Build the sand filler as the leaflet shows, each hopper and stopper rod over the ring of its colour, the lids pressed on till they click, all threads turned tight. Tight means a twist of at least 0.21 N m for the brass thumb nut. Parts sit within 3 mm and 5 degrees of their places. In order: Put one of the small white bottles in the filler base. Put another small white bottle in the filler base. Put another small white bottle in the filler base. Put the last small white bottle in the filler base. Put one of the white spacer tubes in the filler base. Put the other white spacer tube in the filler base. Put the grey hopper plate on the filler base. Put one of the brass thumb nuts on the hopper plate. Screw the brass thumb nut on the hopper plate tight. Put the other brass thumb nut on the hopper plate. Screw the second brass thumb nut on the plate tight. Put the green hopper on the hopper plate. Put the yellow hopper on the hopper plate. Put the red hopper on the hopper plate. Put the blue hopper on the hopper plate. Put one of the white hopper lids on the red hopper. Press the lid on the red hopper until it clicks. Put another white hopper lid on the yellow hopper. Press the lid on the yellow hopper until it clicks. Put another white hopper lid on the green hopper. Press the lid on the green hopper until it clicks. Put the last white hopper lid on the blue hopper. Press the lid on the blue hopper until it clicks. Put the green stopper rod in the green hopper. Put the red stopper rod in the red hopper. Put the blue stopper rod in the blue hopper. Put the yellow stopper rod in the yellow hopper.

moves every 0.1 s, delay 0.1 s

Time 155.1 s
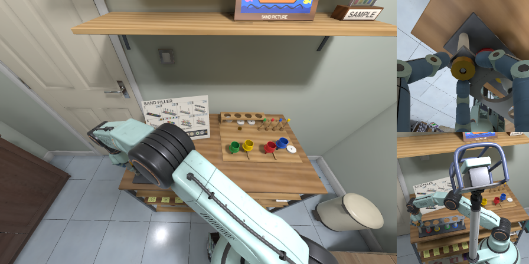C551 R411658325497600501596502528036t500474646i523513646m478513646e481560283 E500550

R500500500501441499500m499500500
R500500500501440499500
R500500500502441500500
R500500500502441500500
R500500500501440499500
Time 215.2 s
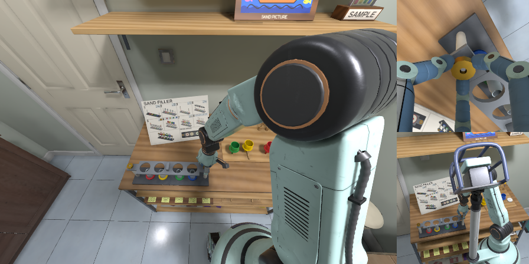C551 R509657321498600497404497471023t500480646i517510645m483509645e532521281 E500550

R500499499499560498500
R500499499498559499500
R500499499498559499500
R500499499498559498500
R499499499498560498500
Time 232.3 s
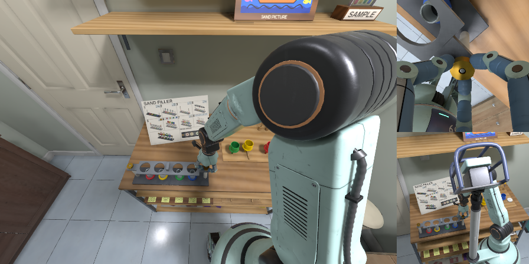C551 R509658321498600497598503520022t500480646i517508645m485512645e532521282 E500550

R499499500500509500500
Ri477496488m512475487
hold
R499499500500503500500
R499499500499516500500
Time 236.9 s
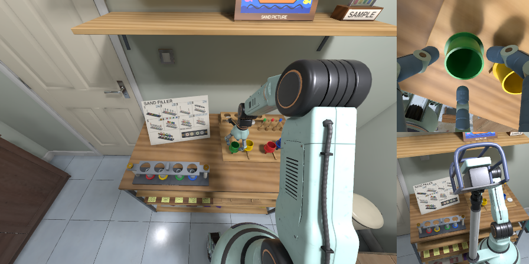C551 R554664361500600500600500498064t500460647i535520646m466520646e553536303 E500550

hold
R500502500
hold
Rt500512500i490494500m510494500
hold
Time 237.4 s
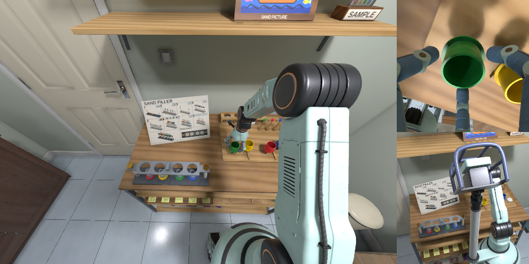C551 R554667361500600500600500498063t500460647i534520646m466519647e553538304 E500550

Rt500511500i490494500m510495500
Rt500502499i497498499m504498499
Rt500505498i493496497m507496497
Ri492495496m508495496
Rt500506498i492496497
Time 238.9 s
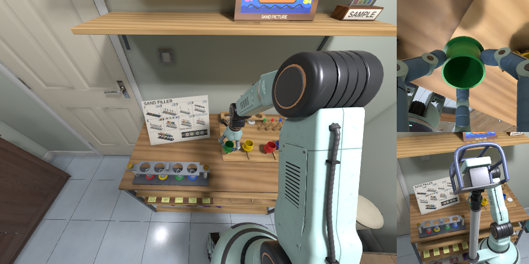C551 R541657355501600501600499506047t500469646i528516646m472516646e547530297 E500550

R450473476499491501500
R451473477499491500500
R449473476499491500500
R449473476499491501500
R451474477500491501500
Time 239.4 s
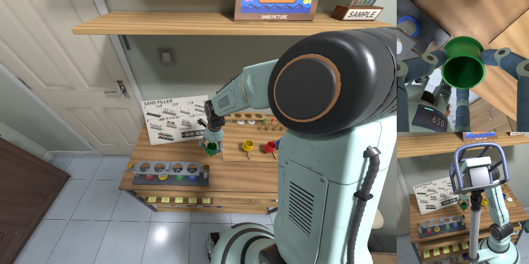C551 R513642342501600500597499523047t500469646i528516646m472516646e537521282 E500550

R450473477500490501500
R450473476499491501500
R450473477499491500500
R452475478499491500500
R458483480499492501500
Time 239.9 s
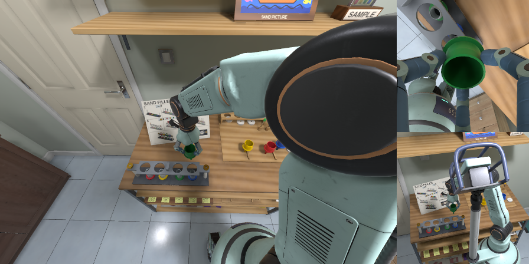C551 R486627329501600501592499540047t500469646i528516646m472516646e530516271 E500550

R465492483499493501500
R476508489500495501500
R485522494
R493526498
R498523499
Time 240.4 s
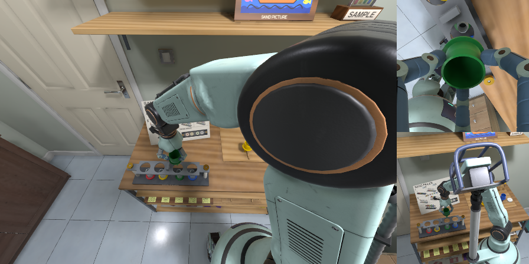C551 R472630322500600500588500548047t500469646i528516646m472516646e524518270 E500550

R500512500
hold
hold
hold
R500506501499500500500
R500513501
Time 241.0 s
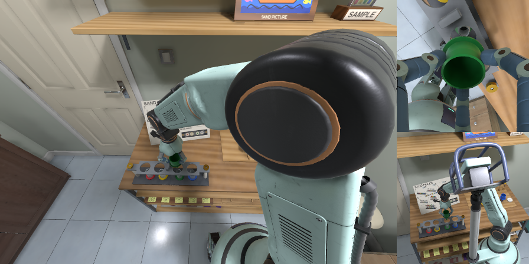C551 R472635322500600500588500548047t500469646i528516646m472516646e521520272 E500550

R500519501
R500522500
R500525500
R500527500
R500524500m507495497
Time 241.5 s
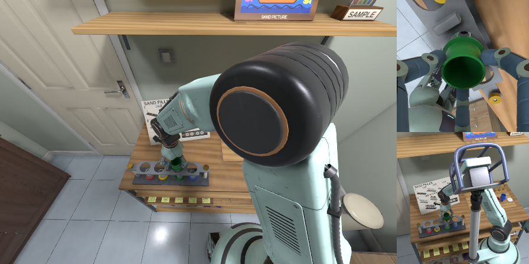C551 R472645322500600499588500548047t500469646i528516646m472516646e518523277 E500550

R500517500
R500509500
hold
hold
Rt500504499i494498499m505496499
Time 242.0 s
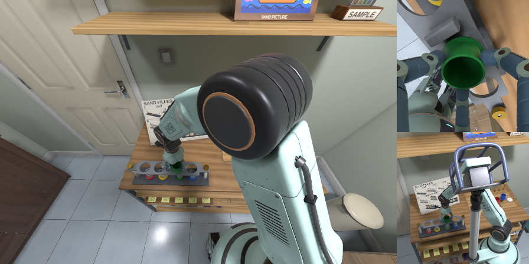C551 R472653322500600499588500548047t500469646i528516646m472515646e515527280 E500550

Rt500501500i498499500m502499500
Rt500499500i501500500m499501500
Rt500497500i503501500m498502500
Rt500495500i504502500m496502500
Rt500494500i505503500m495503500
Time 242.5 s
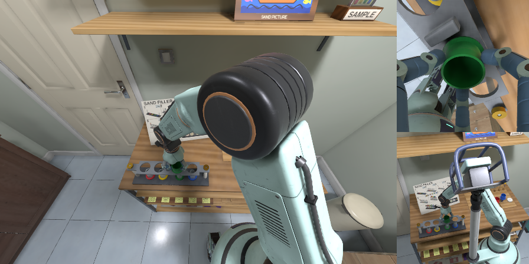C551 R472653322500600499588500548051t500467647i529516646m471516646e515527280 E500550

Ri503502500m497502500
hold
hold
hold
R500491500
R501481500
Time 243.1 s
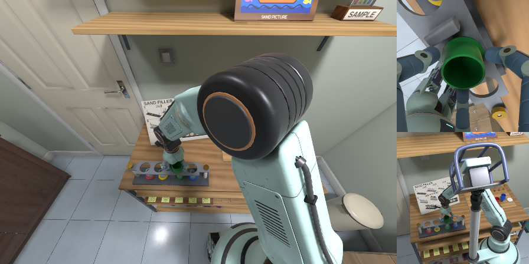C551 R472653322500600499588500548061t500461647i533519646m467519646e515527280 E500550

R505475502
R512476504t500499500i501501500m499501500
R523486509500501499500
R535496514500502499500
R547503520500503500500m499501500
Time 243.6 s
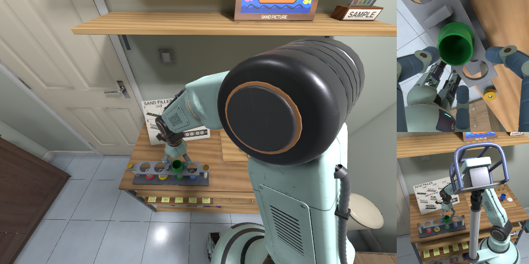C551 R479642325500600500588500547062t500461647i534520646m466519646e523521277 E500550

R554505523500503500500
R558505523500503500500
R557505523500502499500
R558506524500502499500
R557506523501503499500
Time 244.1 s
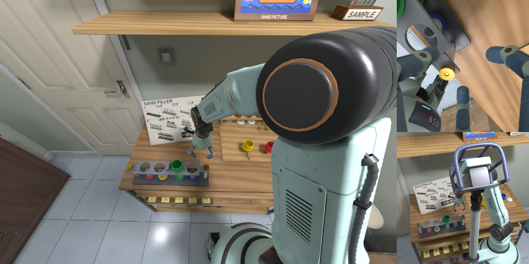C551 R509645337500600499590501543063t500460647i534520646m466520646e535521282 E500550

R559506524501503499500
R558505523500502499500
R557505523500502499500
R557505524501503499500
R557505524501503499500
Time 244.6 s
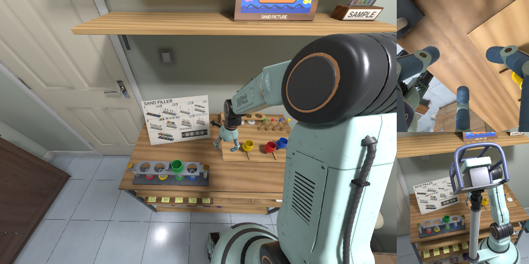C551 R537648348500600499592501539063t500460647i534520646m466520646e546523287 E500550

R558505524501503500500
R556506523500503500500
R552507521500502499500
R542512518501502499500
R528517512
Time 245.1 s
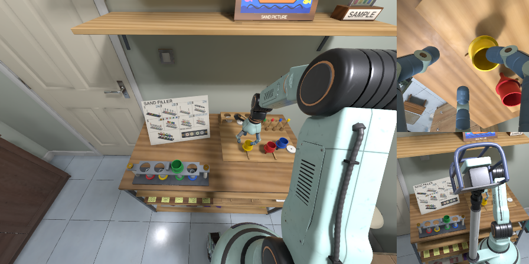C551 R571651362499600500594501533063t500460647i534520646m466520646e561532298 E500550

R515520506
R506520502
R500512501
R499505500
hold
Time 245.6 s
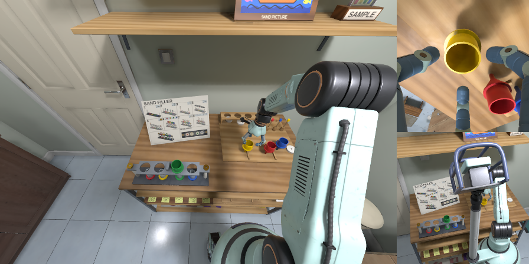C551 R576660364500600500594500533063t500460647i534520646m466520646e564536302 E500550

hold
R500507500
R499515500
R499517500
R500514500
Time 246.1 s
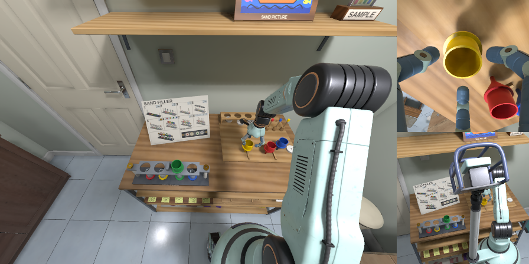C551 R576663364500600500594500533063t500460647i534520646m466520646e564538304 E500550

R500508500
hold
R500500500
Rt500506500i495497500m505497500
Rt500512500i490494500m510494500
Rt500512500i490494500m510494500
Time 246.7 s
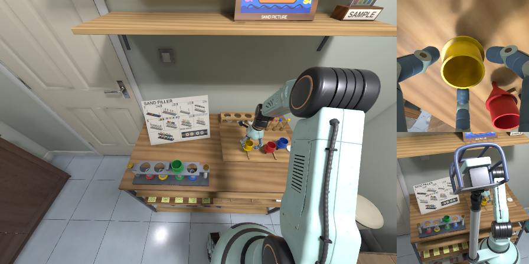C551 R576667364500600500594500533062t500461647i533519646m466520646e564540305 E500550

Rt500503499i497498499m503498499
Rt500504498i494496498m506496498
Rt500506498i492495497m508495497
Rt500507498i491495497m509495497
hold
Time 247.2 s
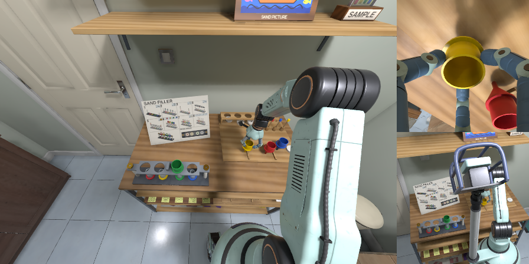C551 R576667364500600500594500533048t500469646i528516646m472516646e564540305 E500550

hold
R497493500
R492485500
R480481499
R467479498
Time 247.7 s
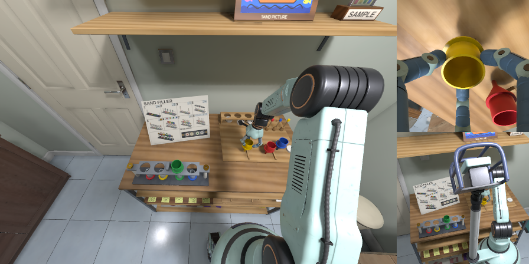C551 R574664364500600500594500533047t500469646i527516646m472516646e563538304 E500550

R455475497
R447471496
R443469496499500500500
R441468496
R442469496
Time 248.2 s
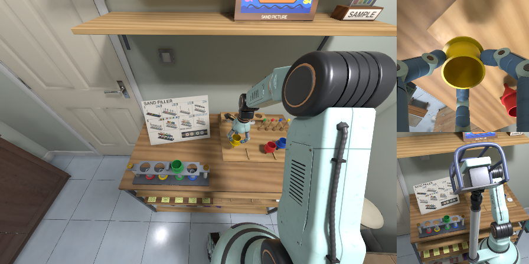C551 R550650363501600500594499533047t500469646i527516646m472516646e551530296 E500550

R442470495
R441472493
R442475490
R440477485
R439481482
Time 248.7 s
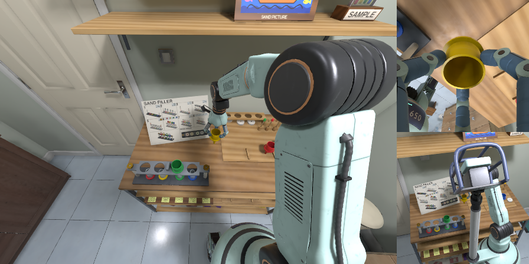C551 R518634359501600500595499533047t500469646i527516646m472516646e538524288 E500550

R441486479
R440488475
R442492471
R443495468
R445498467
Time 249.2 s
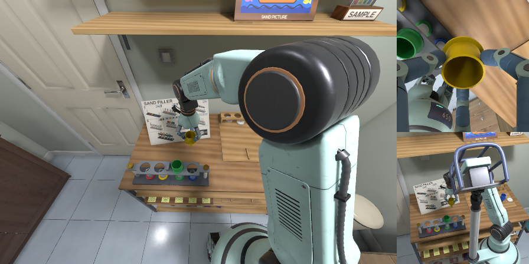C551 R486626347501600500595499533047t500469646i527516646m472516646e526523281 E500550

R445500466
R446500467
R449502468
R459508474
R472514482
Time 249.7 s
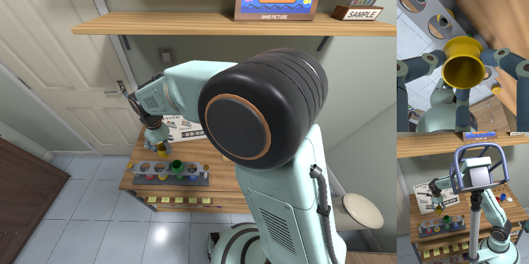C551 R456626329501600500595499533047t500469646i527516646m472516646e514525276 E500550

R484519490
R494520496
R499513499
R500504500500500500500
hold
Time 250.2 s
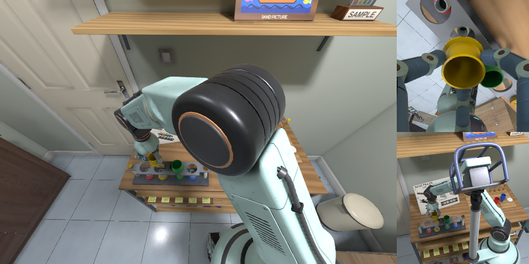C551 R448635323500600500595500533047t500469646i527516646m472516646e507529276 E500550

R500500500
R500501500
R500506500
R500512499501500500500
R500518499
R500522499
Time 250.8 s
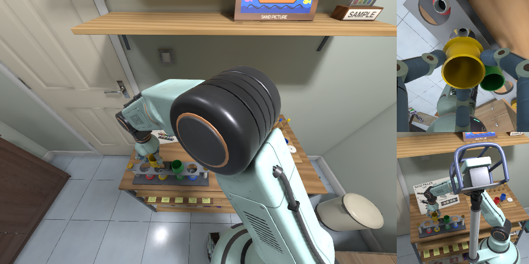C551 R447638323500600500595500533047t500469646i527516646m472516646e506529277 E500550

R500525500
R500526501
R500523501
R501517500
R501509499
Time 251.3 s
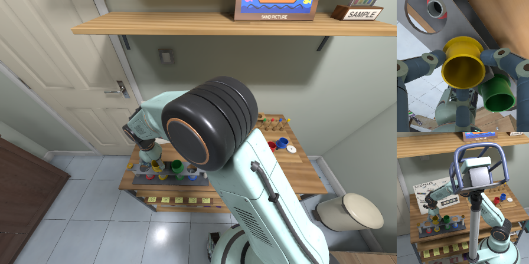C551 R448650323500600501595499533047t500469646i527516646m472516646e502534280 E500550

R500503500
hold
hold
hold
hold
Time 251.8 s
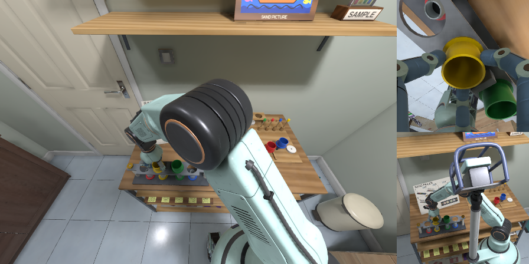C551 R448653323500600501595499533047t500469646i527516646m472516646e502535281 E500550

Rt500506498i494495498m508497498
Rt500502499i497498499m503499499
Rt500499500i501500500m499500500
Rt500497500i502502500m497501500
Rt500495500i504503500m496502500
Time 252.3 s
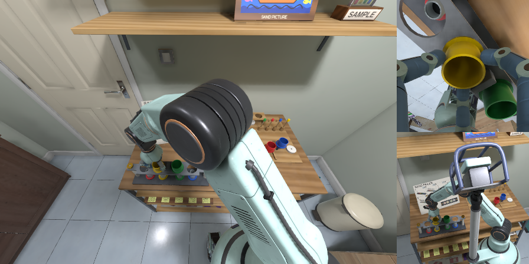C551 R448653323500600501595499533049t500468646i528516646m471517646e502535281 E500550

Rt500494500i505503500m495503500
Ri503502500m497502500
Ri502501500
hold
hold
R500491500
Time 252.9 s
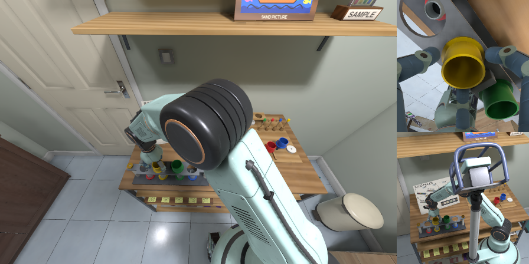C551 R448653323500600501595499533061t500461647i533519646m467519646e502535281 E500550

R501480500
R503471500
R507468501t500499500i501501500m499501500
R517475504
R529487507
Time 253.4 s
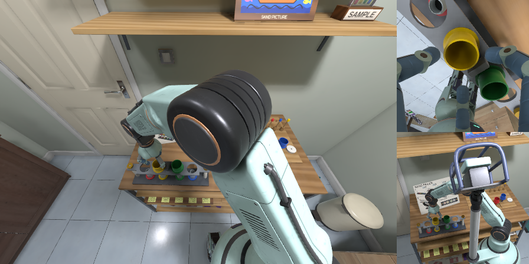C551 R449641323500600501595500533061t500461647i533519646m467519646e506530278 E500550

R543498510
R553505513
R558507514
R559507514
R559507514
